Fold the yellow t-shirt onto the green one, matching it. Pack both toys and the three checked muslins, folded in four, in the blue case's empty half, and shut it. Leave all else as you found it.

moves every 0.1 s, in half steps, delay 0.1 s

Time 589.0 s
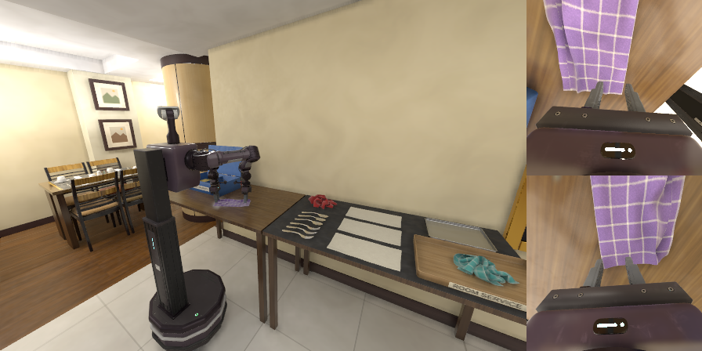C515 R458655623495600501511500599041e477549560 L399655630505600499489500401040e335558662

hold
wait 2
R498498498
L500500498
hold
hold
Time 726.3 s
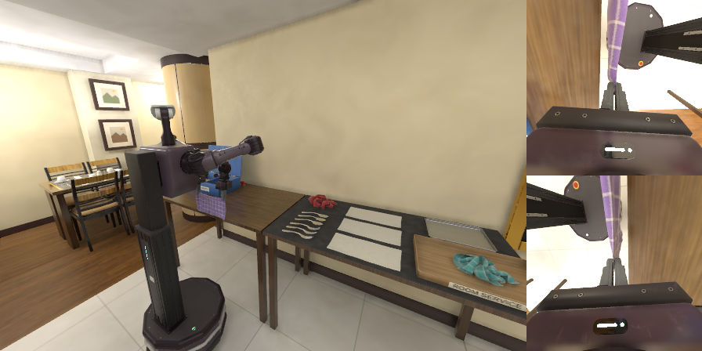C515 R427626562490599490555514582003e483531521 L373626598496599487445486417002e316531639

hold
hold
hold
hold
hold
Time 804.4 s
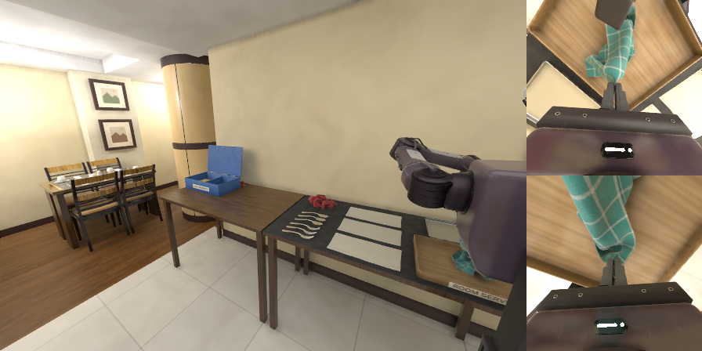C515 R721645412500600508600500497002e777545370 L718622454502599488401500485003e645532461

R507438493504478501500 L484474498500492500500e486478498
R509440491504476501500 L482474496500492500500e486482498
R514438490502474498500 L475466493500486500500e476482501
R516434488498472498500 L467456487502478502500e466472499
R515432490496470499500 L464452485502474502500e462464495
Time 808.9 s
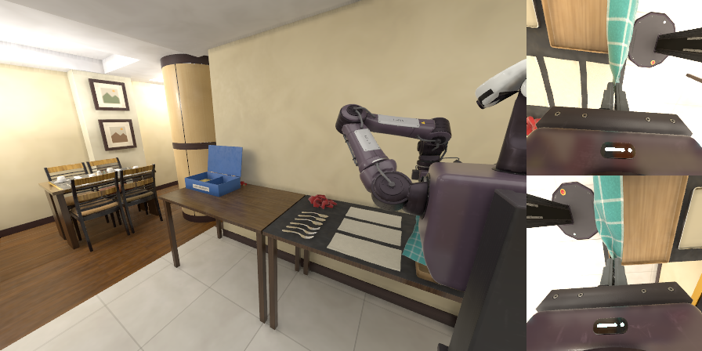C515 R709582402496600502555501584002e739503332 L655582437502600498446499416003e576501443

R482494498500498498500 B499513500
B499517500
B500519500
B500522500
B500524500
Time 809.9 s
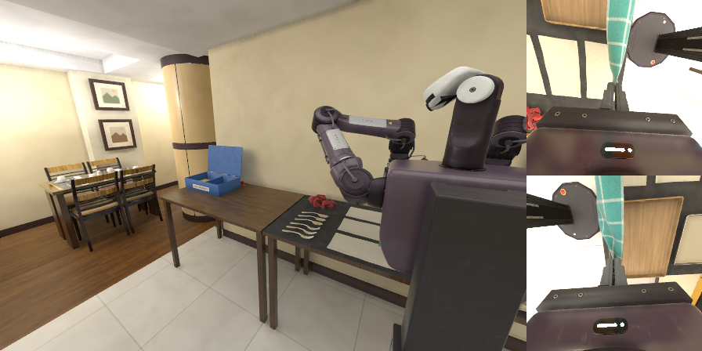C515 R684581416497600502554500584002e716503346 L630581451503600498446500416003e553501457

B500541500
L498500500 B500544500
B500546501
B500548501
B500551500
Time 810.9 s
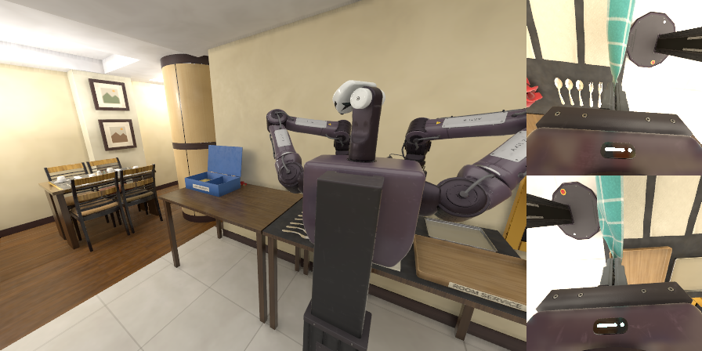C515 R637581447497600502554500584002e669503377 L583581482503600498446500416003e506501488

B500562500
B500563500
B500564500
B500565500
B500565500
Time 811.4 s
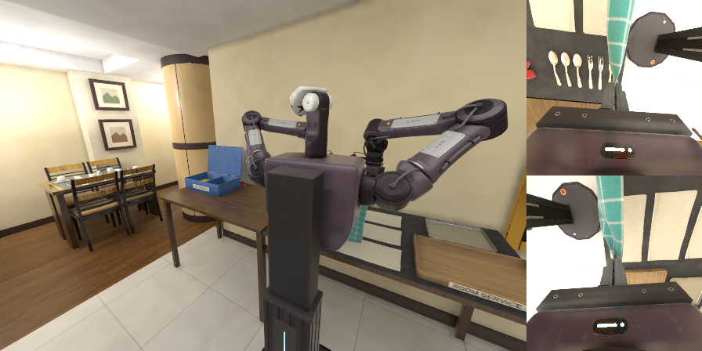C515 R607581466497600502554500584002e639503396 L553581502503600498446500416003e476501508

B500566500
B500567500
B500568500
B500568500
B500568500
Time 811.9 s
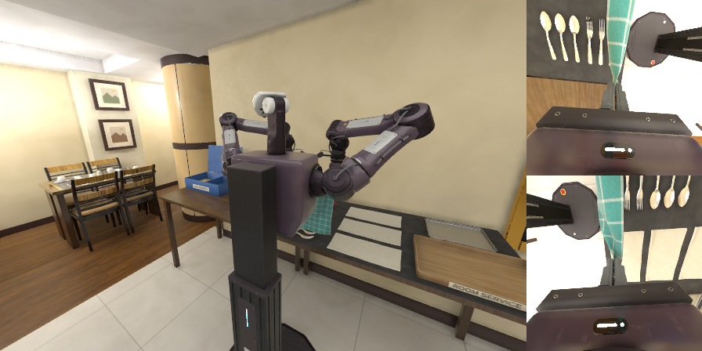C515 R576581487497600502554500584002e608503417 L522581523503600498446500416003e445501528

B500568501
B500568501
B500568500
B500567500
B500566500
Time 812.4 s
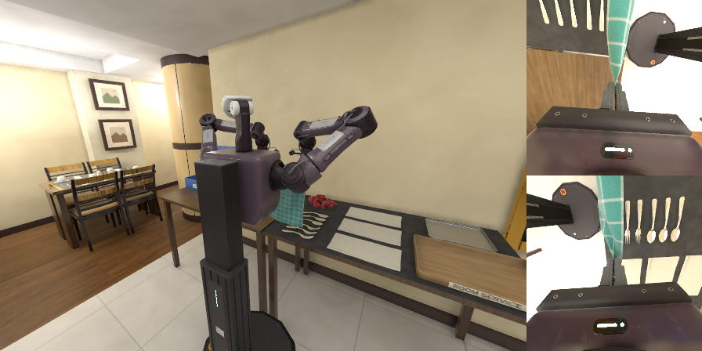C515 R541581510497600502554500584002e576503438 L486581546503600498446500416003e413501549

B500566500
B500565500
B500564500
B500563500
B500562500
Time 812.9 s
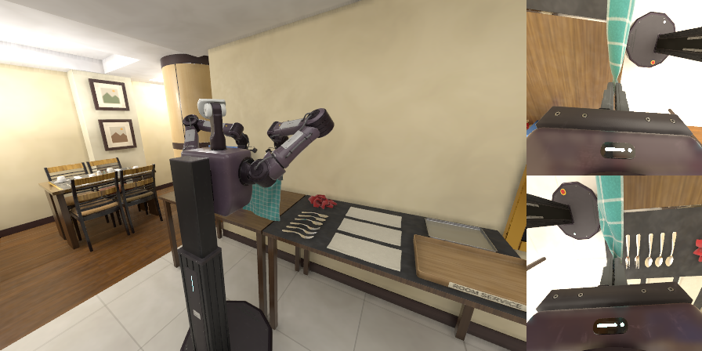C515 R513581528497600502554500584002e546503458 L459581563503600498446500416003e382501569

B500560500
B500558500
B500556500
B500555500
B500553500
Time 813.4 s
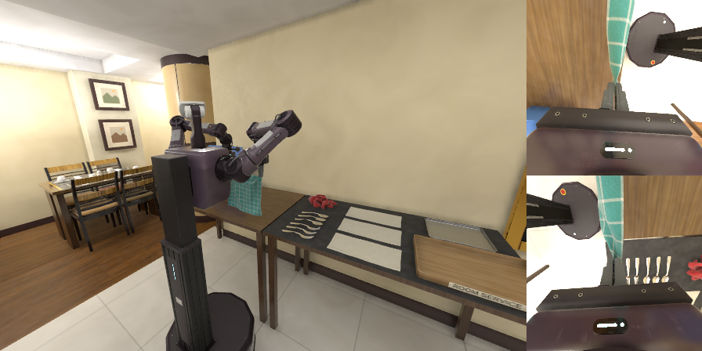C515 R486581546497600502554500584002e518503475 L432581581503600498446500416003e355501586

B500551500
B500549500
B500547500
B500545500
B500542500
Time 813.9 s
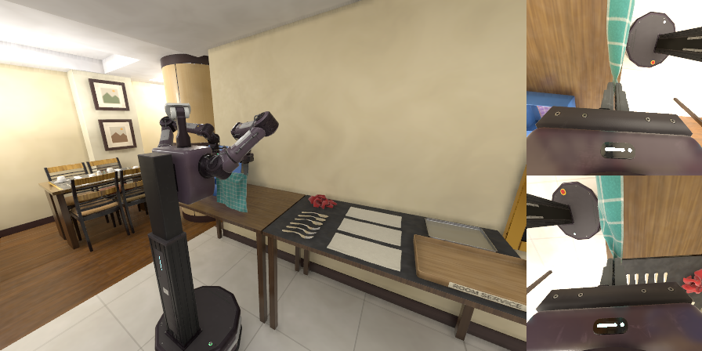C515 R463581560497600502554500584002e496503490 L409581596503600498446500416003e332501601

B500539500
B500536500
B500533500
B500530500
B500528500
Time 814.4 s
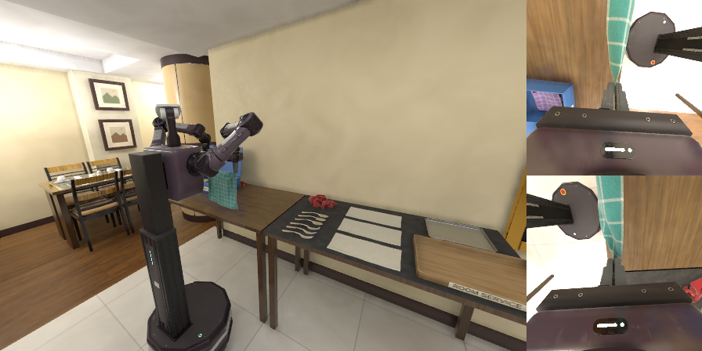C515 R447581571497600502554500584002e479503501 L393581607503600498446500416003e316501612

B500525500
B500522500
B500519500
B500516500
B500513500
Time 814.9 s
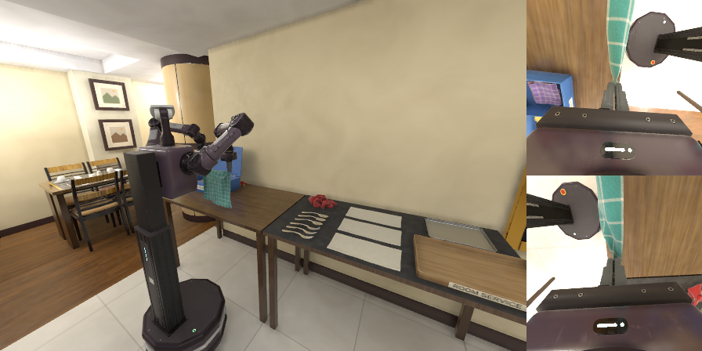C515 R437581578497600502554500584002e469503508 L383581613503600498446500416003e306501618

B500509500
B500506500
hold
hold
hold
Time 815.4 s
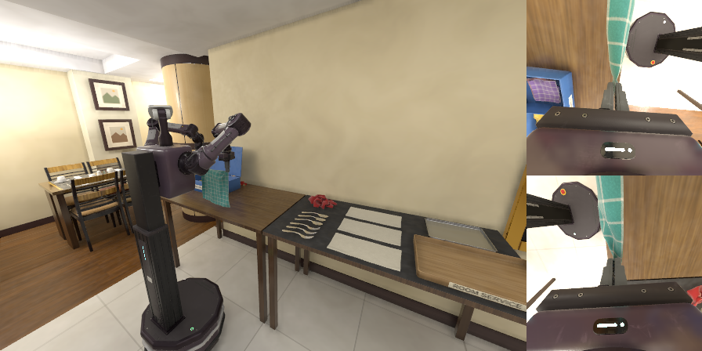C515 R435581579497600502554500584002e467503509 L380581615503600498446500416003e303501620

hold
hold
R487508476495500503500 L489508476495500503500
R478518453491502505500 L480518455491502505500
R478522442491502507500 L477520446491502505500
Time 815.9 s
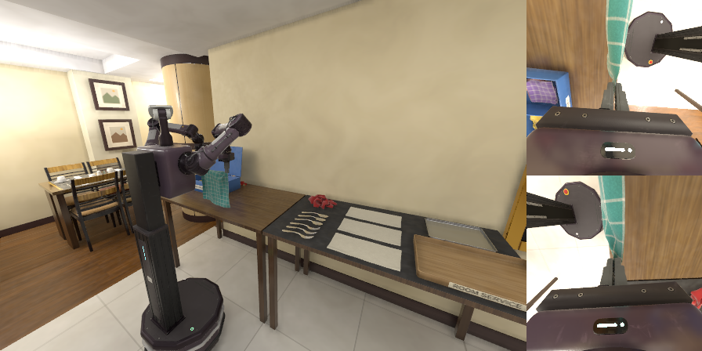C515 R433583574495600498555504584002e468505507 L379584610501600495446496416003e303502621

R478520442491500507500 L477520444491500507500
R479520445489500507500 L477520444489502507500
R480524451489502507500e510512487 L478524451489502507500e503508508
R486536470e508514497 L486536472
R493548489498500502500e511516512 L493548491
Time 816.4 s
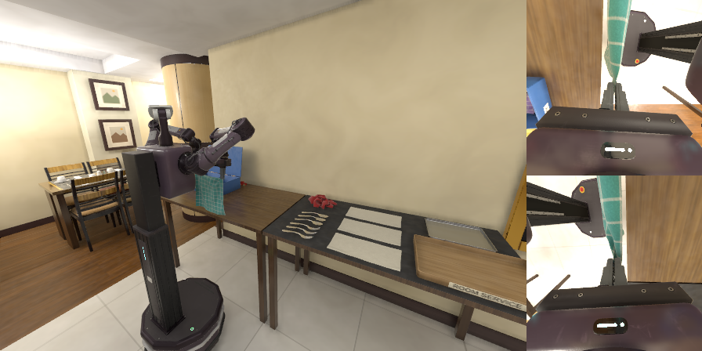C515 R428591561490599491555513582002e472509503 L373591597495599487445486417003e304505624

R498554498e511518520 L498554500
R500554500e511516522 L500556500
R498554500 L498554498
R498550500 L500550500
R508534513504500499500 L508534515503500496500
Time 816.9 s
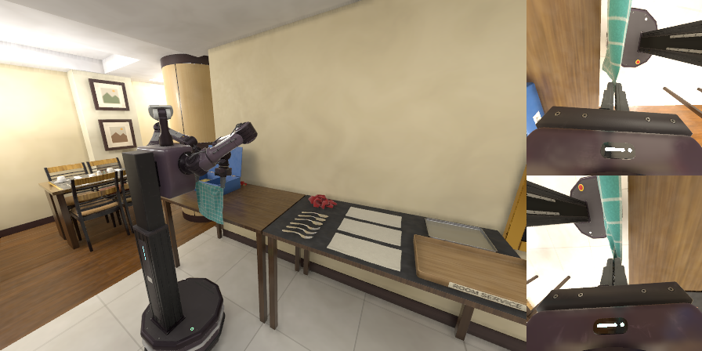C515 R428606561489599490555514582002e475514509 L374606597495599487445486417003e310511629

R520518531506500497500 L518516531505500497500
R525510538505500495500 L523510537506500497500
R525510538505500495500 L525510540507500495500
R525514540506500497500e495498522 L525514540507500495500e518502500
R525518540506500497500 L525518540507500495500e522502501
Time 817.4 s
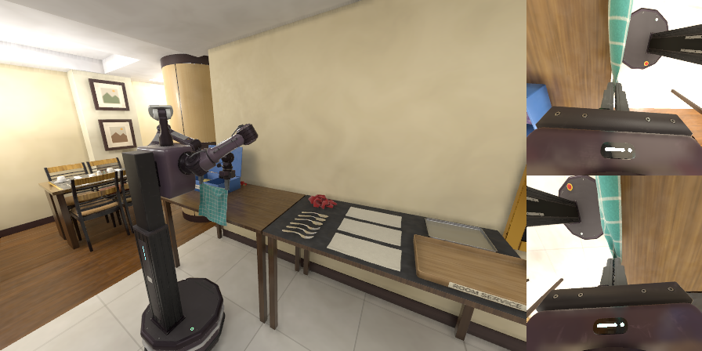C515 R434611572492600495555508583002e475515514 L380611608498600492445492417003e314512630

R527520542509500495500 L527520542507500495500e524506503
R527522542509500495500 L527522542506500497500
R527520542507500495500 L527522542507500495500
R527520542507500495500e504520529 L527522542507500495500
R523526537e508532527 L523526537505500497500
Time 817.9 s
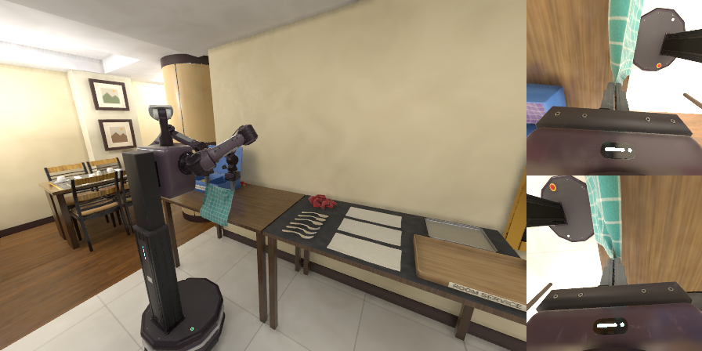C515 R443617584497600501556501583002e475518521 L388617620502600497445499417003e320514631

R522532533504500499500 L522530533504500499500
R520534531 L520532531504500499500
R520534531502498498500 L520534531
R518534531503498496500e502528531 L518536531503500496500
R518532533505500497500e504536527 L520534531
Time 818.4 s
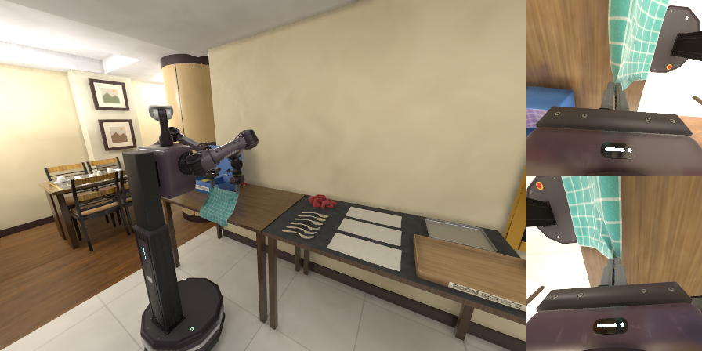C515 R449627593498600503555498584002e476525529 L395627629504600500444502417003e326520633

R520534531e502532527 L520532533502500498500
R522534531504500499500 L520532533504500499500e520538513
R520534531 L520534531
R518534533502500498500 L518534531502498498500
R522534533505500497500 L522534533505500497500e519542509
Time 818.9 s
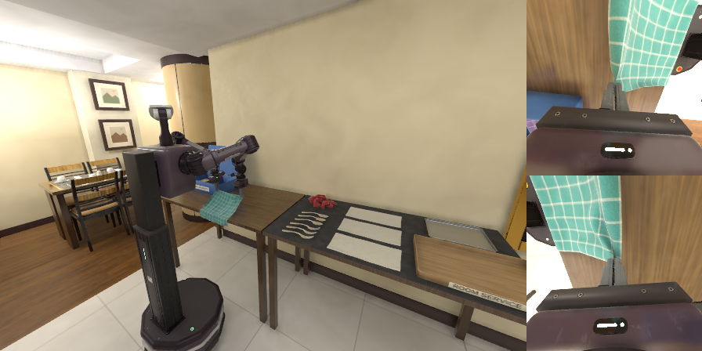C515 R455637603499600506555496583002e475532536 L401637639505600502445504417003e333529636

R521536535506500497500 L523536535505500495500e519548509
R521536535505500497500 L521538535505500497500
R523536535505500497500 L521536537506500497500
R523536535506500497500 L523536535507500495500
R523536535506500497500e493540523 L521536535
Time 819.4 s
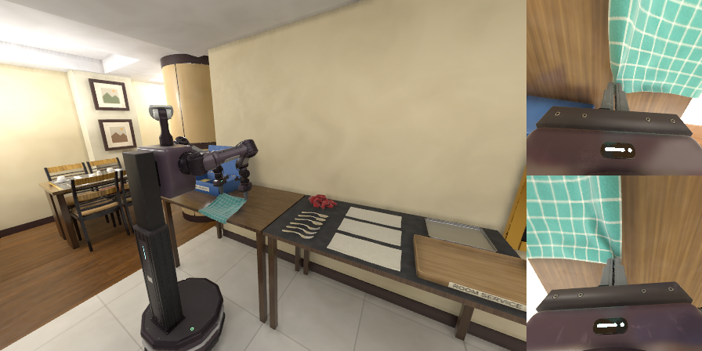C515 R462648613502599510555490583002e473539543 L408648649508599507445510417003e338539636

R521536535507500495500e491544525 L521536535505500497500
R521534535507500495500 L522534533506500497500
R517526526506500497500 L519526527507500495500e516538498
R512516518505500497500 L511518520507500495500e506536501
R508512515505500495500 L508514515506500497500
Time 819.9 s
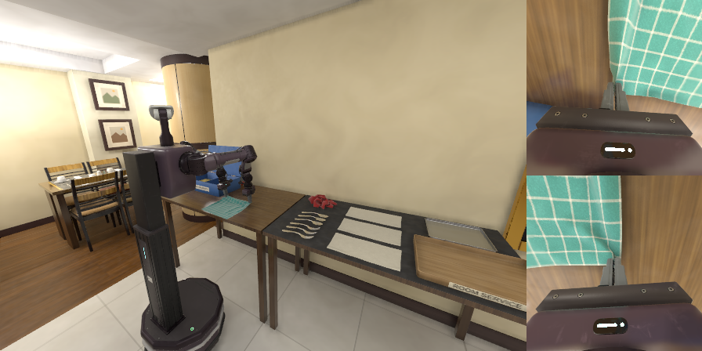C515 R468656622505599515555485582002e471547548 L413656658512599511445516418003e343547636

R510512515507500495500 L508512515505500497500
R510514515506500497500 L510512515505500497500
R510512514505500497500 L510512515506500497500
R505506509 L505506509505500497500
hold
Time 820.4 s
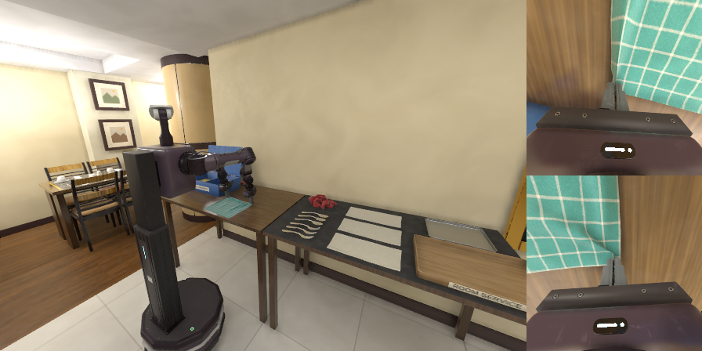C515 R470660626508598519554480582002e470550550 L416660662514598516446521419003e345551635

hold
R498496498502500500500
R500498498 L498498498
hold
hold
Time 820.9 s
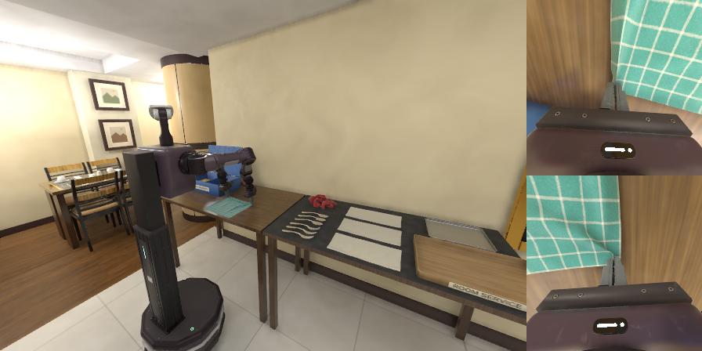C515 R471660626508598520554479581002e470550549 L416660662515598516446521419003e344550635

hold
R496498499
L498500500
hold
L498498500
hold
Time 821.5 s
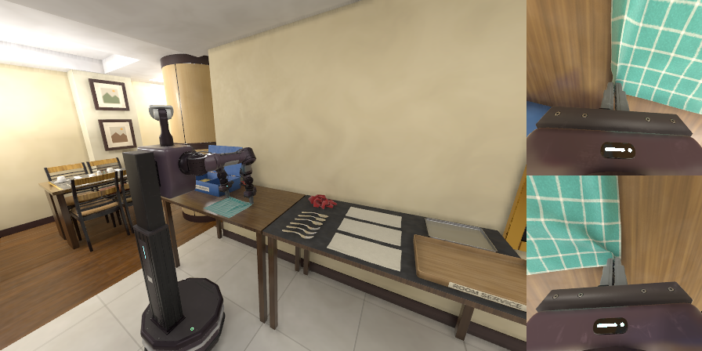C515 R470660626508598520554479581002e470550550 L416660662515598516446521419003e344551635

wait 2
R502498500 L495498503
R506498501 L495498507
R508498501 L495498509
R508498501 L497500508
R506498501 L497500506
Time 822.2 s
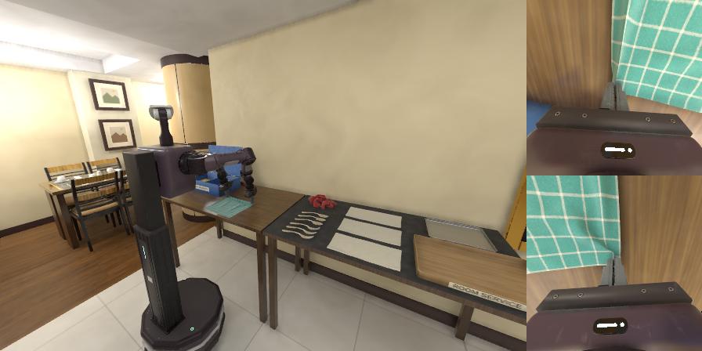C515 R472660627508598520554479581002e470550550 L416660664515598515446521419003e344551635

R502498498 L496498501
hold
hold
R501498496500500498512 L496498499500498500511
hold
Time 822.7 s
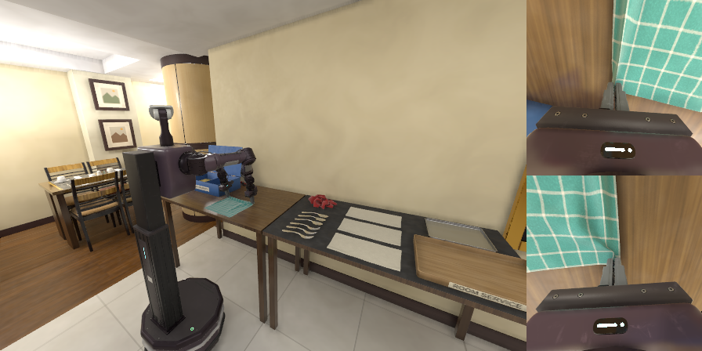C515 R472660627508598520554479582002e470551550 L416660664515598515446521419003e344551636

hold
hold
R498498500500500500513 L498498500500500500513
hold
R496498497500500500514 L498498498500500500513
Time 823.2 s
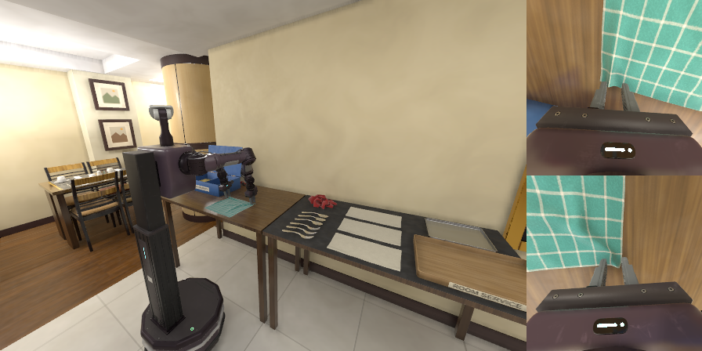C515 R472660627508598520554479582026e470551550 L415660665515598515446521418027e344551636

hold
R500496498500500500503 L498496498500500500503
R502490502498500502500 L500490502500500502500
R503484506 L503484505498500502500
R505482509496500501500 L505482507496500501500
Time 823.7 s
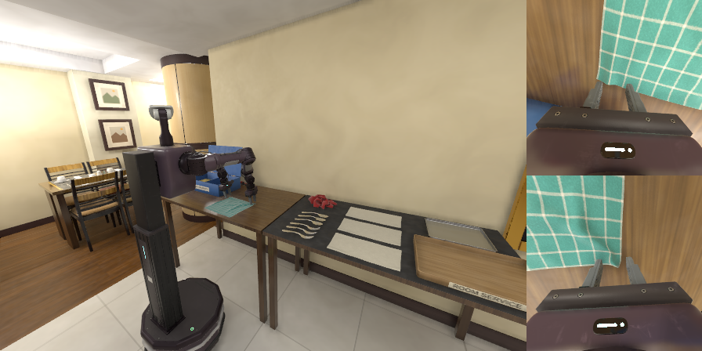C515 R473658628508598519554480582043e469550551 L416658665514598514446520418043e345550635

R503480506495500503500 L503480506495500503500
R498470498494500503500 L498472498495500505500e510502497
R494460487491500505503e500490502 L491460489493500505503
R490454485491500505500e500490500 L488454484491500505500
R486454482491500505500 L486454482491500505500
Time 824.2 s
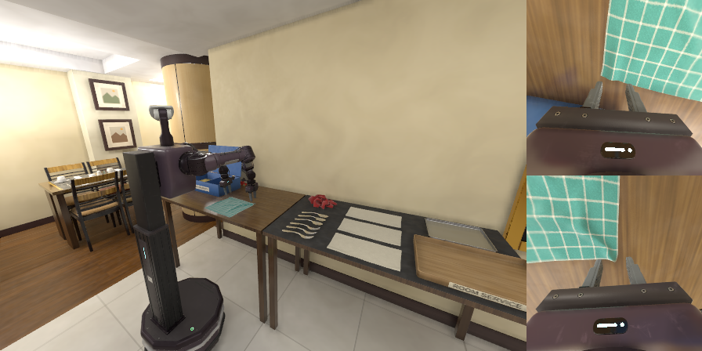C515 R473649627504599512555488583043e469547551 L416649665510599508445512417043e345547635

R476464470491500507500 L478464471491500505500
R467472459493500507500 L467472459492500503500
R462476452495500507500 L460478452492500503500
R460474450497500508500 L460476450492500503500
R460476450495500505500 L460476450492502501500
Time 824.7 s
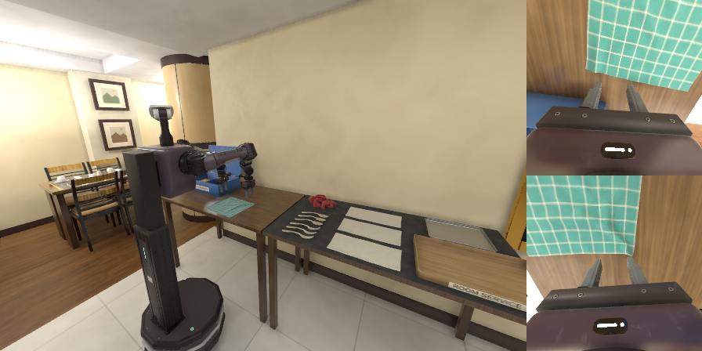C515 R464641616497600507555496583046e474542543 L407642654507600501445504417046e336541638

R464478455495500505500 L464478455492500501500
R476486470e503488490 L476486470494500501500
R491496491498500502500e498492502
hold
R500500498
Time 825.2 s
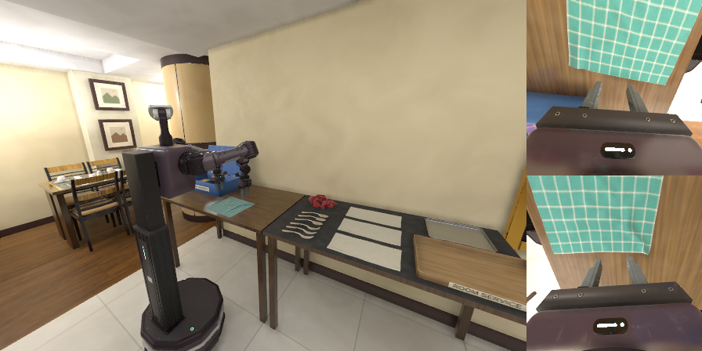C515 R459639611494600504555500583046e475540540 L402639648506600496445500417046e330540639

hold
hold
hold
R498498498 L499498496
R498498498
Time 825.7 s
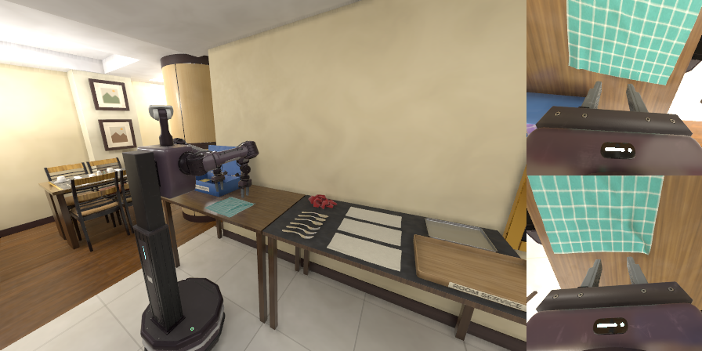C515 R459638610494600504555500583046e475540540 L402638648506600496445500417046e330540639

L498498498
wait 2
R491522489500502500500 L497522494500502502500
R484548482498504498500 L496546487502504502500
R483558477498506498500 L496556485502506502500
R483554479498506498500 L496556485502506502500
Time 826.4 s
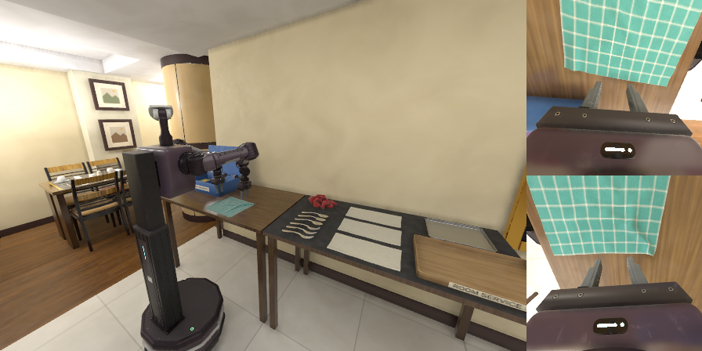C515 R457645608495600503557500582046e476544540 L402645646505600497443500418046e332544639

R483554479498506498500 L496556483502506502500e527526496
R482552481498504498500 L496552483502504502500
R490546486500504498500 L497546492502502500500
R495536495 L497538495
R498522500 L498522500
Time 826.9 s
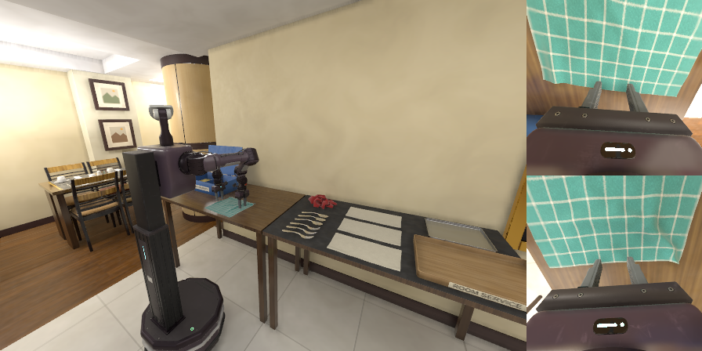C515 R453660604497600502561500579046e475552542 L401660643503600498440500420046e337551638

R498512498 L500510500
R498506498 L498506498
R498504498 L496506497
L498504498500500500497
R500500498500500500497 L498500498500500500496
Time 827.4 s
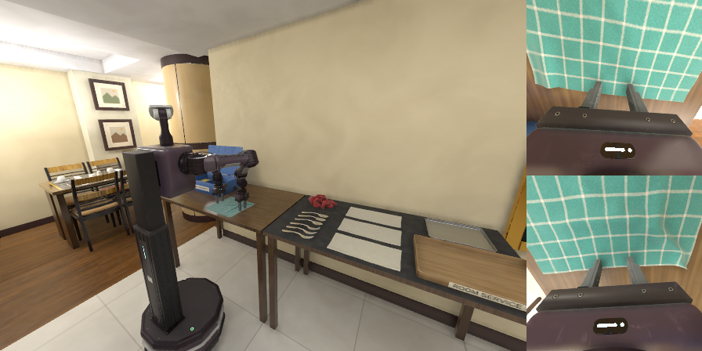C515 R453663604497600502561500579046e475553543 L401663643503600498440500420046e337552638

L498500498500500500509
hold
R498500500500500500496
hold
R498500498500500500503
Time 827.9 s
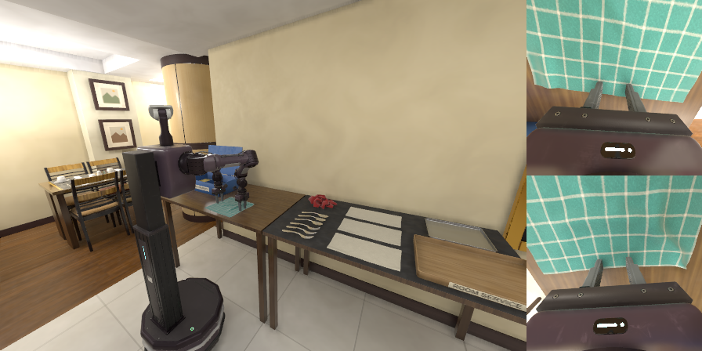C515 R453663604497600502561500579042e475553543 L401663643503600498440500420044e337552638

hold
hold
R498500498500500500497 L498500500500500500495
hold
hold
R498500500500500500494
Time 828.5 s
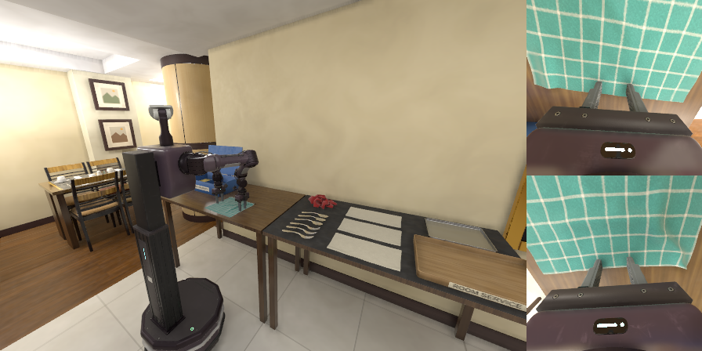C515 R453663604497600502561500579045e475553543 L401663643503600498440500420045e337552638

hold
hold
R498500498500500500497 L498500498500500500496
hold
R500500498500500500496 L498500498500500500496
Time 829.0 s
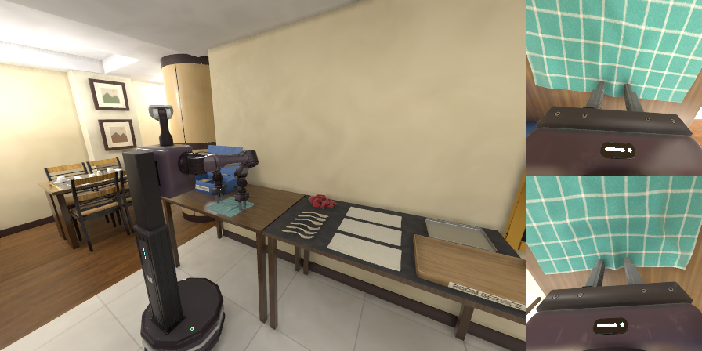C515 R453663604497600502561500579036e475553543 L401663643503600498440500420036e337552638

hold
hold
hold
R498500498500500500496 L498500500500500500496
hold
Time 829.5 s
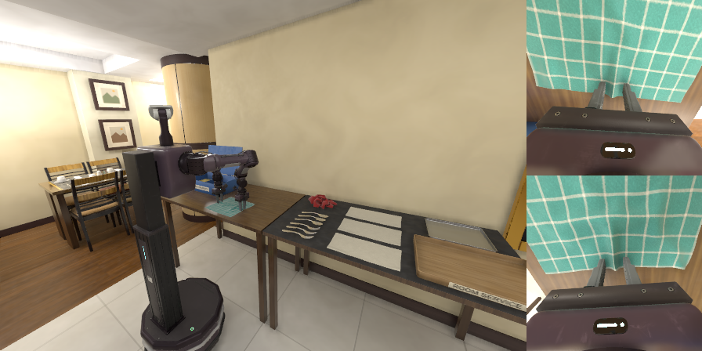C515 R453663604497600502561500579028e475553543 L401663643503600498440500420028e337552638

hold
hold
R498500500500500500495 L498500498500500500496
hold
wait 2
R498500498500500500497 L498500498500500500496
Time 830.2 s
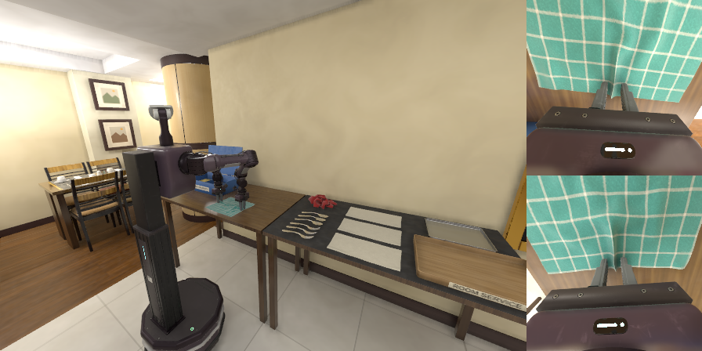C515 R453663604497600502561500579023e475553543 L401663643502600498440500420024e337552638

hold
R500500498500500500495 L500500500500500500496
hold
hold
hold
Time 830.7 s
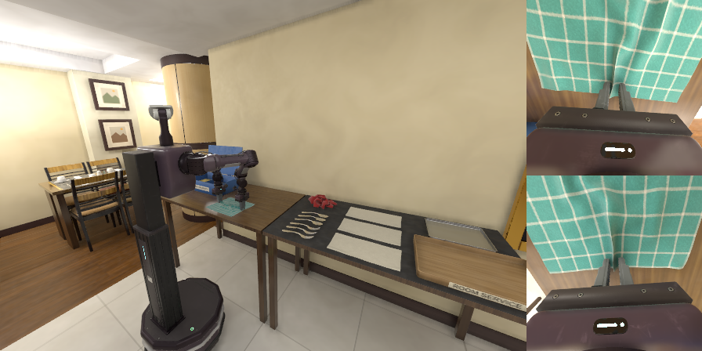C515 R453663604497600502561500579015e475553543 L401663643502600498440500420016e338552638

R498500500500500500497 L498500498500500498496
hold
hold
hold
R498500498500500500494 L498500500500500500494
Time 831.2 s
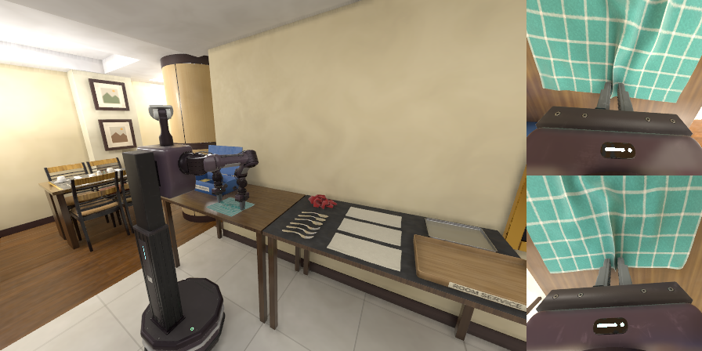C515 R453663604497600502561500579012e475553543 L401663643503600498440500420012e337552638

R498500498500500500494 L498500500500500500494
R498500498500500500495
hold
hold
hold
hold
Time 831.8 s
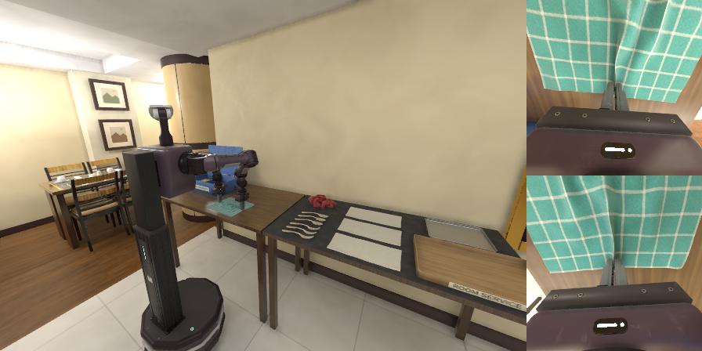C515 R453663604497600502561500579002e475553543 L401663643503600498440500420003e337552638

hold
hold
hold
L498500498
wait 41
R498476500 L498476498
R498452500e503472496 L498452498
R498442498e503464494 L498442498500500500495
R499444496 L498444498
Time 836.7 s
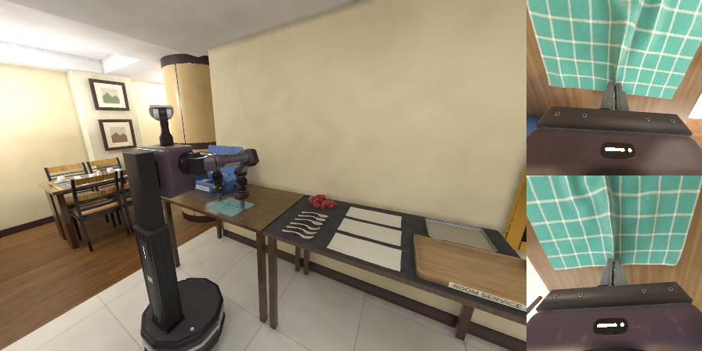C515 R453657604497600502561500579002e475548541 L401657643503600498440500420003e335548639

R501448494500498500500 L497448494
R499452492500496500500 L496454485500498500500
R499454490500496500500 L496454483500496500500
R500454488 L494454483500496500500e494472497
R500454488500498500500 L494454483
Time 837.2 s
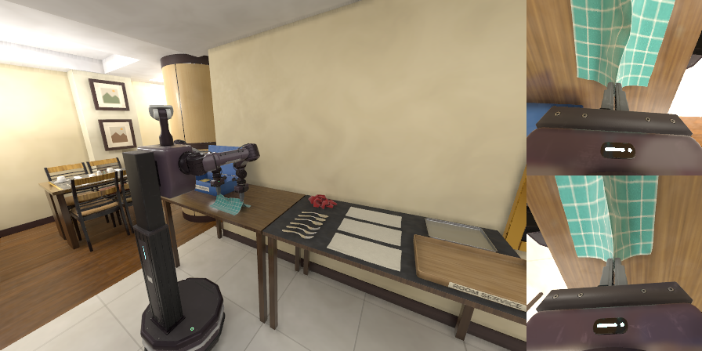C515 R453643602497600502559500581002e477541536 L401643640503600498441500419002e331540639

R498456488500496500500 L494454483500496500500
R492460483500496500500 L487460478
R485464476500496500500 L480466471500498502500
R481466473500496500500e500480488 L478466469500496500500
R482468471 L476466466500496500500
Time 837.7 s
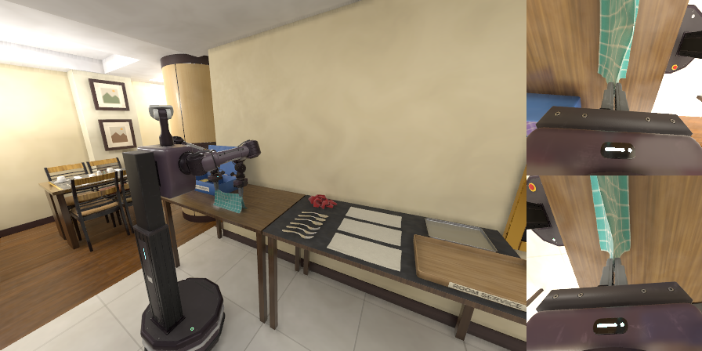C515 R451632597497600503556500583002e479536530 L398632634503600498444500417002e326535639

R477476465498498502500 L473476460
R471486458 L470488454498500502500
R470490454496500501500 L468492453495500503500
R468490451 L468490453e488494498
R468492451498500502500 L468490451498500502500e486492498
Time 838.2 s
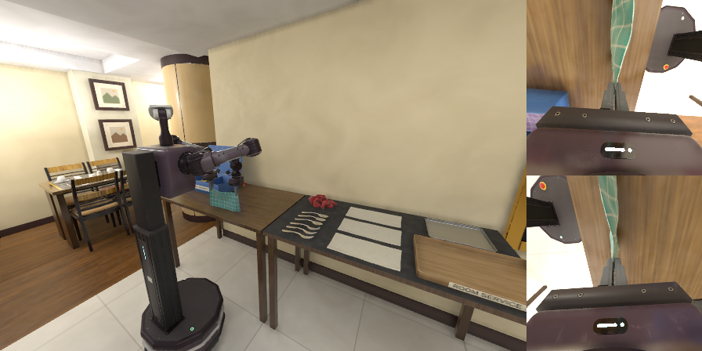C515 R444627587496600500556502583002e480534524 L390627623502600496445498417002e320533639

R468492451498500502500e500486484 L468492451498500502500e486496500
R468490451495500503500e496474487 L468490451496500501500e488496498
R466490451495500503500e498482488 L466492451495500503500e490486497
R463498447494500503500 L465498449493500505500e495482495
R463502443491500505500 L463502443491500505500e494490497
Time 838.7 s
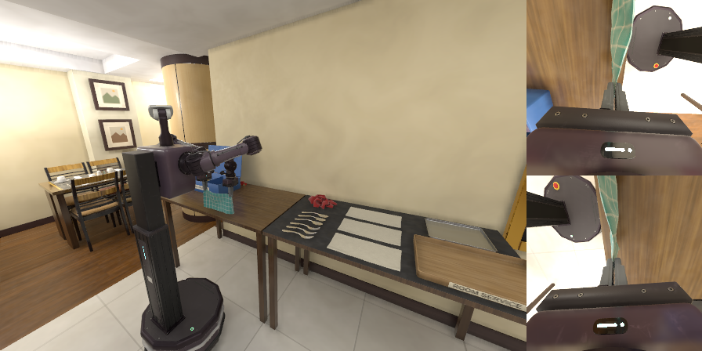C515 R435625573494600497556505583002e481531519 L381625610499600494445494417002e316529638

R462504440491498507500 L462504440491500505500
R463510445491498507500 L463510445491500507500
R476530466493500505500 L476532466
R491552489 L493554489
R500564500 L500564500
